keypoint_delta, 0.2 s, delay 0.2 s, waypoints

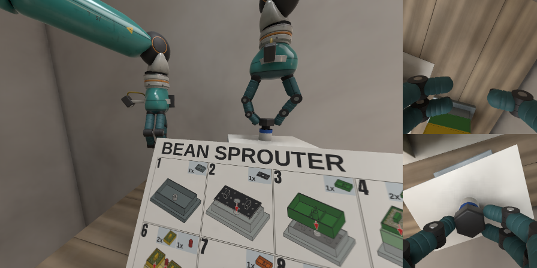R 151 26 311, -1 100 0, -89 -1 46, 27, tips 0 -23 145, 12 22 147, -12 20 146. L -110 103 350, 0 100 0, -9 0 100, 33, tips 0 26 129, 12 -24 131, -12 -24 131. Base. Camera 315, 0 20 98, 100 0 0

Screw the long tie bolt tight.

R499501498513499494485499506t500493500i500506500m500511500 L500499499500500505501500496t500500500i500500500m500500500 B500500500
